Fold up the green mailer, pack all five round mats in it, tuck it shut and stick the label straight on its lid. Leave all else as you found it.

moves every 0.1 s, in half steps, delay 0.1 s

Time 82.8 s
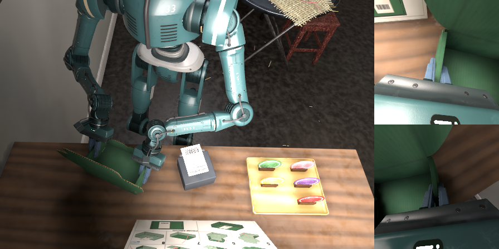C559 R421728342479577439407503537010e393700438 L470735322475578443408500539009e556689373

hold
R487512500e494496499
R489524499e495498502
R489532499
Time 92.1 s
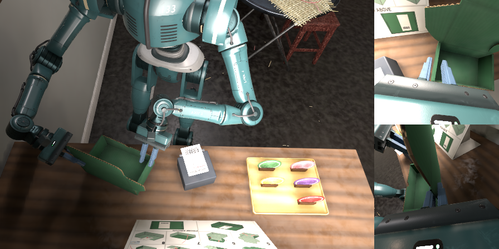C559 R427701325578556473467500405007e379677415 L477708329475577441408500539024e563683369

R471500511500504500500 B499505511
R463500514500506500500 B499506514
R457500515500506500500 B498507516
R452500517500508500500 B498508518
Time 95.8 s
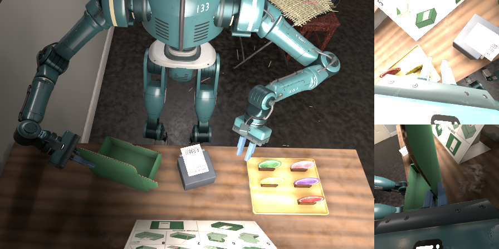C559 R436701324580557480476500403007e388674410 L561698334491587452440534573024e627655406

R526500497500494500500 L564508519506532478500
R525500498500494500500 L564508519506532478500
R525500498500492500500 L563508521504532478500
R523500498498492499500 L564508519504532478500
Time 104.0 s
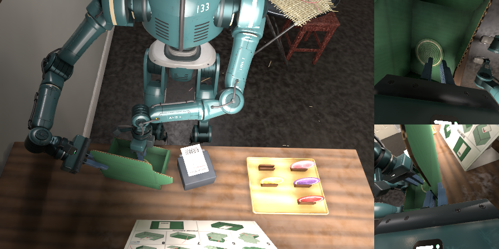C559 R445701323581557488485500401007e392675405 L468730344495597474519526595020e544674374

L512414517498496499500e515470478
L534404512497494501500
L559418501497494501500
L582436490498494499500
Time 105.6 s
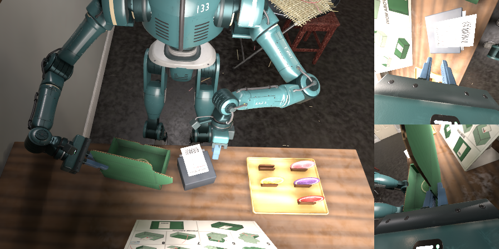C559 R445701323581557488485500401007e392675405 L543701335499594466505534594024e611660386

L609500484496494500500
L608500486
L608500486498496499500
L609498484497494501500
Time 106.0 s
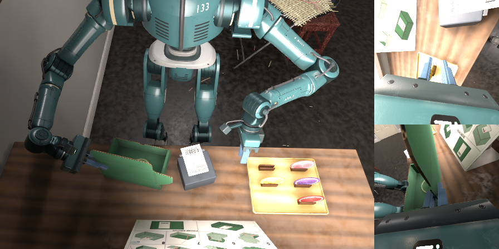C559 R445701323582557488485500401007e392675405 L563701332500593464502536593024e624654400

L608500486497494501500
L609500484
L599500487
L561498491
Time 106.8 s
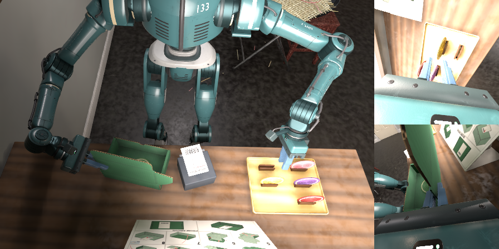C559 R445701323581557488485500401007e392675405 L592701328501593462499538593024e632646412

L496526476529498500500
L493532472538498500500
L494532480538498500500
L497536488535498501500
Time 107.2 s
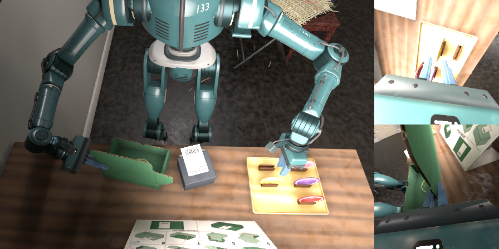C559 R445701323582557488485500401007e392675405 L591706324501599483498517598024e624652398

L498540495530498501500
L499550497520500500500
L498558499507500499476
L500544500
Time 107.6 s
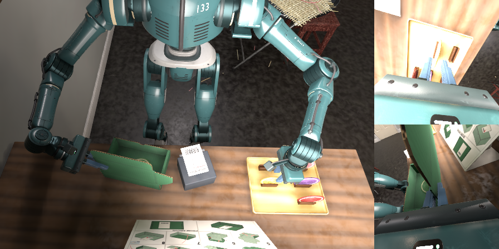C559 R445701323581557488485500401007e392675405 L591716323500600502497498600023e617657392

L502522501
hold
L500504500
hold
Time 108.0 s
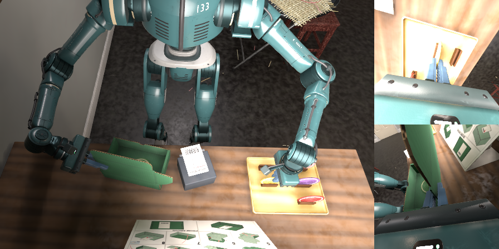C559 R445701323581557488485500401007e392675405 L591720323501600501497499600004e617658392

hold
L500478500
L500450500e509478500
L500416500e512464497
L496400503
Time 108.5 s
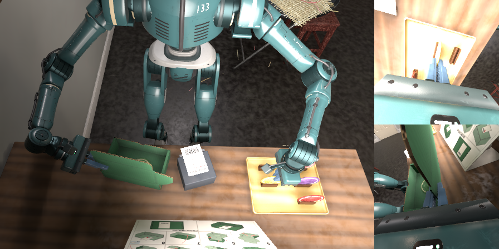C559 R445701323581557488485500401007e392675405 L591713323501600501497499600004e619653392

L477400507
L453414511
L423448515
L401480518497502501500
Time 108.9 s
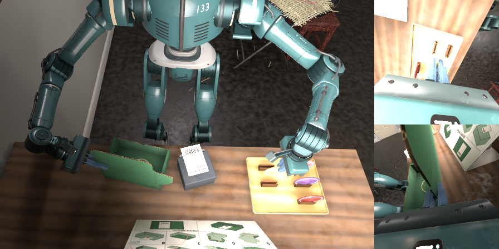C559 R445701323581557488485500401007e392675405 L584693324501600501497499600004e618649389

L393502521488504501500
L392508523481504502500
L391508522479506503500
L391508522476506504500e474516481
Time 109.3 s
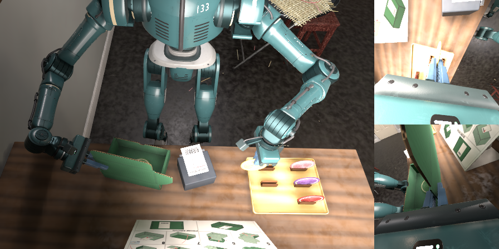C559 R445701323581557488485500401007e392675405 L558693329500599489500511599004e613653385

L391508520476506504500e467516476
L392508523477508502500
L392508523477508502500
L391508522477506502500
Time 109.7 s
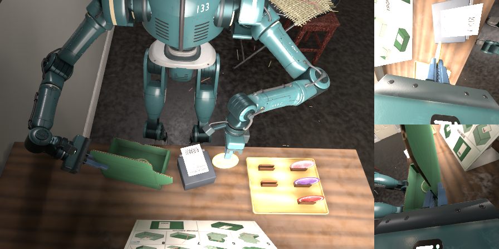C559 R445701323581557488485500401007e392675405 L537695334498596473504527596004e604657379

L393508521479506503500
L393508521477506502500
L392512523477506502500
L392516523477506502500
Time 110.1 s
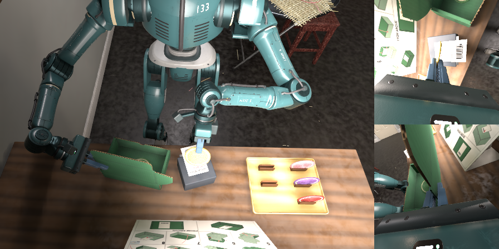C559 R445701323581557488485500401007e392675405 L514697338494590457508543590004e587663372

L395522522477508502500
L396528524477508502500
L398532525477506502500
L399536523477506502500
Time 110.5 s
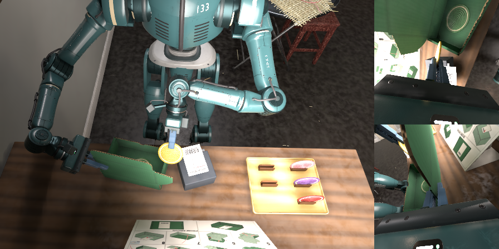C559 R445701323581557488485500401007e392675405 L491702343491581443511558581004e568668369

L403544519477508502500e414518509
L411552507477506502500e421518514
L434566480483504503500e446520517
L460578457490504502500
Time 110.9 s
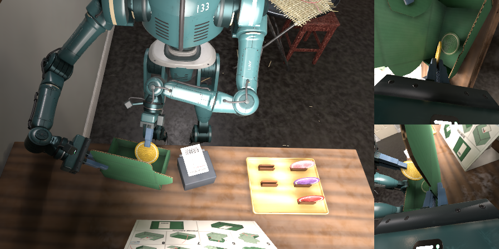C559 R445701323581557488485500401007e392675405 L471712346487570430513571569004e551673372

L482564454
L494542466500502500516
L500520480
L502508492500500500500
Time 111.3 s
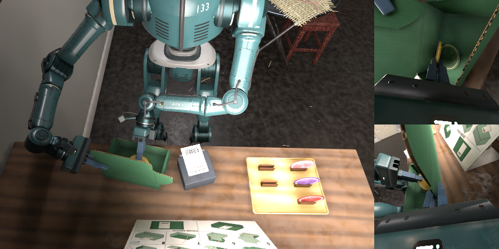C559 R445701323581557488485500401007e392675405 L467724338486568428514573567018e549675374

hold
L502502501503500499500
L504504506515500496500
L504506511529500494500
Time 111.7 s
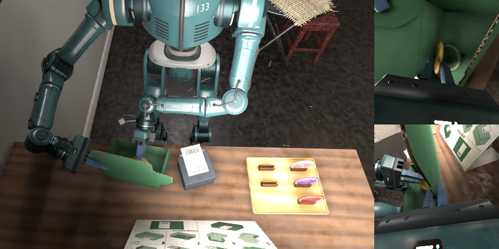C559 R445701323581557488485500401007e392675405 L467725338487571431515570570020e549675374

L504510515536500495500
L504512520536500493500
L504514520536500493500
L503512517536500493500
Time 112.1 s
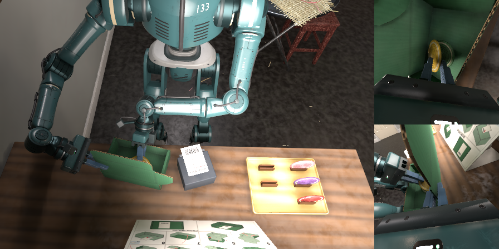C559 R445701323581557488485500401007e392675405 L468727341490586450518551584020e548674373

L502510514536500493500
L501506512534500494500
L501502507522500495500
hold
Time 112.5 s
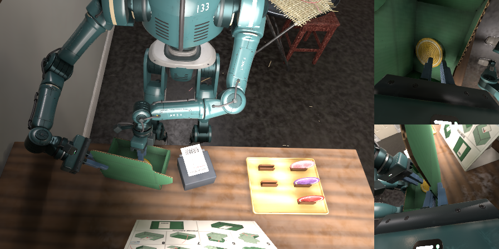C559 R445701323581557488485500401007e392675405 L468729344495596474520526594020e545673373

L500500500
hold
hold
hold
L507456510497498501504
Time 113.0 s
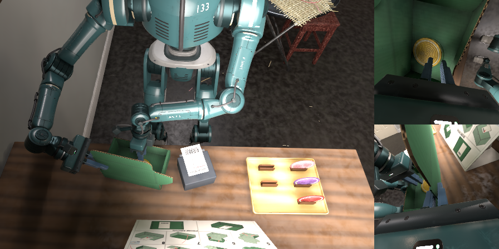C559 R445701323581557488485500401007e392675405 L468729344495597475520526595020e544673373

L517412517497494501500e522470477
L542404509497494501500
L570422497498494499500
L590442487498494499500
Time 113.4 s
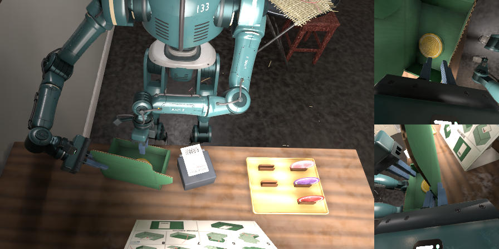C559 R445701323582557488485500401007e392675405 L477711346496596472516528595024e553667369

L601454481498496499500
L608464482498496499500
L611472485498494499500
L612482492498494499500
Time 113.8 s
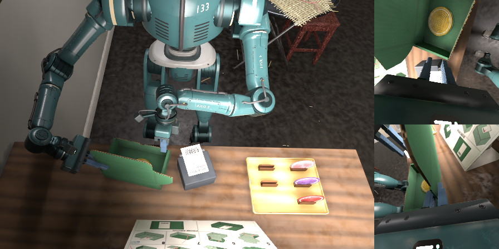C559 R445701323581557488485500401007e392675405 L499703342497595470512530595024e574665369

L612490497498494499500
L611496499498494499500
L612498501498494499500
L613500504498496499500
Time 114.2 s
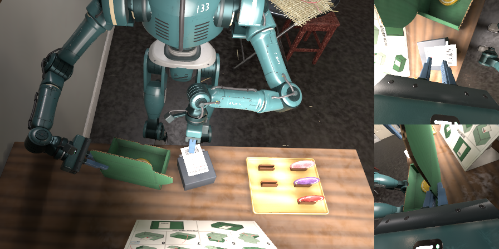C559 R445701323581557488485500401007e392675405 L523701342498595469508531595024e596663376

L613500504496496498500
L613500504496494498500
L613500504497494501500
L613500504497496501500
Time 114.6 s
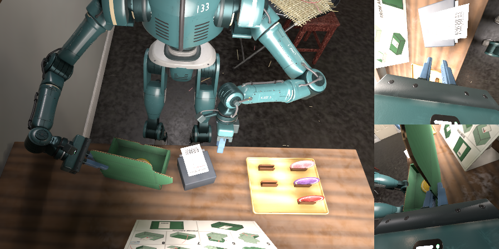C559 R445701323581557488485500401007e392675405 L548701343499594466505534594024e617658391

L612500506498496499500
L610500505498494499500
L611500503498494499500
L613500504498494499500
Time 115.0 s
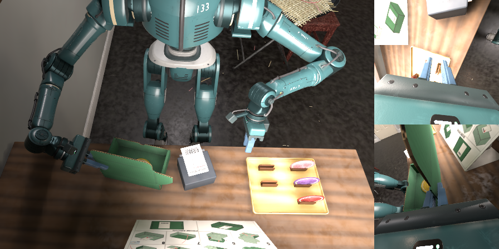C559 R445701323581557488485500401007e392675405 L572701344500594465501535594024e631649410

L613500504497494501500
L613500504497494501500
L613500504498496499500
L613500504498496499500
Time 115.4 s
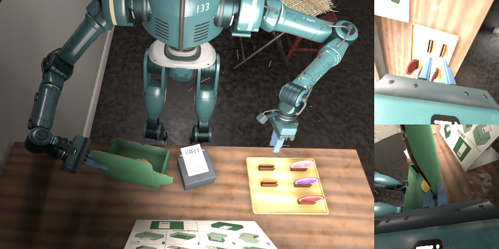C559 R445701323581557488485500401007e392675405 L596701345502593463498537593024e637637426

L613500504498496499500
L613500504
L604500504
L565500504
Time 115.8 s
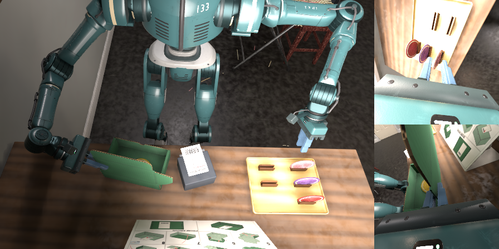C559 R445701323581557488485500401007e392675405 L618701345502593463496538593024e638629436

L522500501
hold
hold
hold
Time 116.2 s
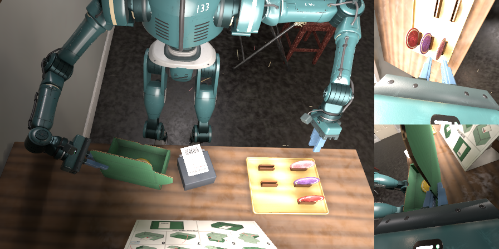C559 R445701323581557488485500401007e392675405 L623701345502593463496537593024e637628436

L501512487513502500500
L500524476529504500500
L498532471537504502500
L500534476537504502500e484558422
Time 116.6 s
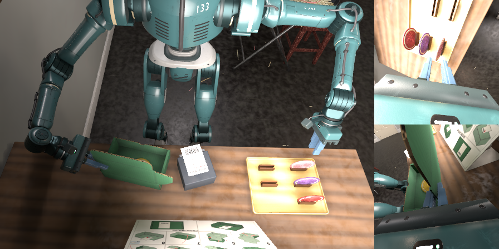C559 R445701323581557488485500401007e392675405 L623705342501597476498524597024e636638426

L500536487535504501500e479544426
L498540495533504500500
L498550499521502499500
L500558500507500499476
